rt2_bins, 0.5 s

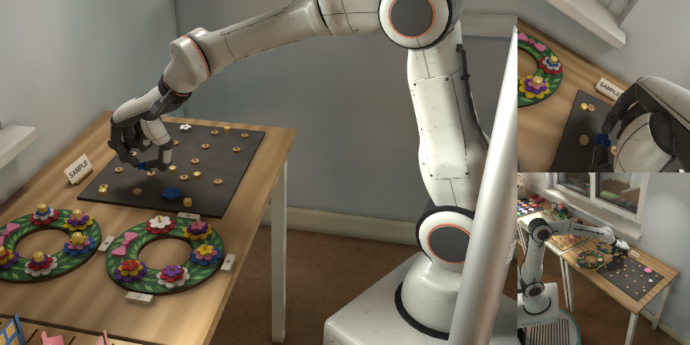R 649 233 66, 2 0 -100, 93 37 2, 9, tips 25 43 155, 26 86 157, 9 62 98, -14 58 87, -30 57 79. Base. Camera -297 754 683, 64 -57 -52, -67 -74 -2

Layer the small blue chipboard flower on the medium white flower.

0 52 158 121 128 128 102 243 128 128 128 128 128 128 128 128 128 128 128 128 128 128 128 128 128 128
